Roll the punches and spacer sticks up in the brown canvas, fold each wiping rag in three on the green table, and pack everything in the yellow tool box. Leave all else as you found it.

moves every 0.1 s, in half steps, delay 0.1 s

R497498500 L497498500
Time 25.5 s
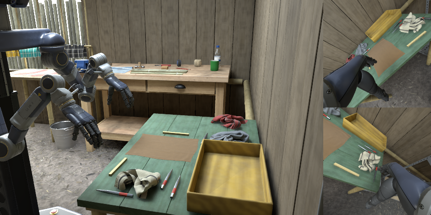C518 R426607488500600500590500456096t515488623i521606624m504606625r487607622l472604602e350613491 L442602583500600500410500544096t515512623i521394624m504394625r487393622l472396602e388602645

B503502501
B510509505
B519517510
B528526515
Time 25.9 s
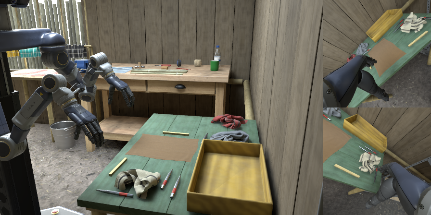C518 R429607490500600500590500457096t515488623i521606624m504606625r487607622l472604602e353613492 L445602584500600500410500543096t515512623i521394624m504394625r487393622l472396602e390602646

B536533519
R505502503 B542538522
B546541524
B547543525
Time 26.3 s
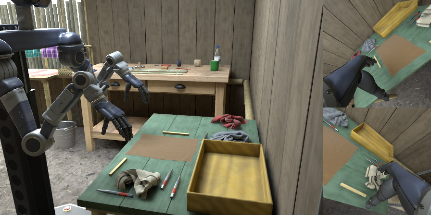C518 R459607505500600500593500464096t515488623i521606624m504606625r487607622l472604602e384613502 L468602601500600500407500536096t515512623i521394624m504394625r487393622l472396602e409602658

B546542524
B544540523
B539536521
B533530518
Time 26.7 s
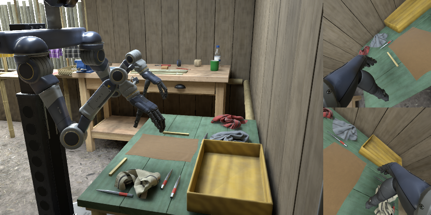C518 R485607521500600500595500470096t515488623i521606624m504606625r487607622l472604602e406613511 L488602617500600500405500530096t515512623i521394624m504394625r487393622l472396602e423602669

B525523513
B517515508
B507506504
hold
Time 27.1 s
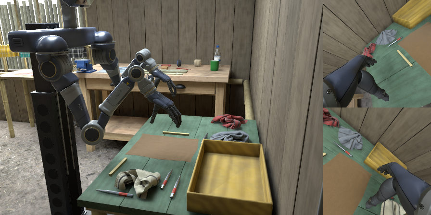C518 R499607531499600500596500473096t515488623i521606624m504606625r487607622l472604602e423613520 L499602627499600499404500527096t515512623i521394624m504394625r487393622l472396602e433602677

hold
hold
hold
hold
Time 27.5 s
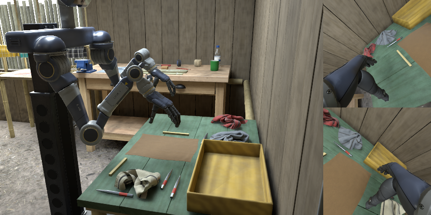C518 R498607530500600500596500473096t515488623i521606624m504606625r487607622l472604602e423613520 L498602626500600500404500527096t515512623i521394624m504394625r487393622l472396602e433602677

hold
hold
hold
Rt500507501i500493501m500492500r500493500l500495503 L497500497500502500500t500493501i500507501m500508500r500508500l500505503
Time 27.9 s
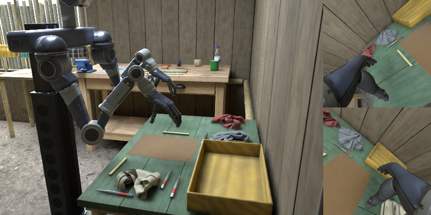C518 R499607530500600500596500473096t515488623i521606624m504606625r487607622l472604602e424613520 L498602626500600500404500527096t515512623i521394624m504394625r487393622l472396602e433602677

Rt500512501i500488501m500488500r500488500l500491505 L499502496500504500500t500489501i500512501m500512500r500512500l500509505
R495502497t500511501i500487501m500488500r500488500l500491504 L502506490500510500500t500488501i500513501m500512500r500512500l500509504
R488504495t500512500i500489500m500488500r500488500l501490504 L504510483500520500500t500488500i500511500m500512500r500512500l501510504
R479506491t500512500i500489500m500488500r500488500l501492503 L507514478500526500500t500488500i500511500m500512500r500512500l501508503
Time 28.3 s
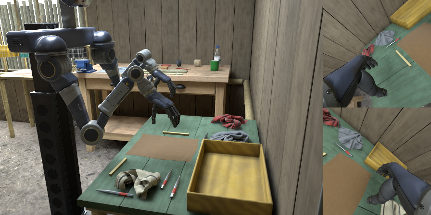C518 R498608530500600500596500473079t515500624i521592626m504594625r488594622l472595607e423613520 L499603625499600500405500533078t515500624i521408626m504406625r488406622l472405607e433602677

R473510487500502500500t500512500i500489500m500488500r500488500l500487502 L507516475500530500500t500488500i500511500m500512500r500512500l500513502
R464514483t500512500i500489500m500488500r500488500l500486501 L508518472499532498500t500487500i500511500m500512500r500512500l500514501
R460516482500502500500t500511500i500488500m500488500r500488500l500489500 L509518474499532498500t500489500i500512500m500512500r500512500l500511500
R456518480t500510500i500488500m500488500r500488500l500491499 L509518474500532500500t500490500i500512500m500512500r500512500l500510499
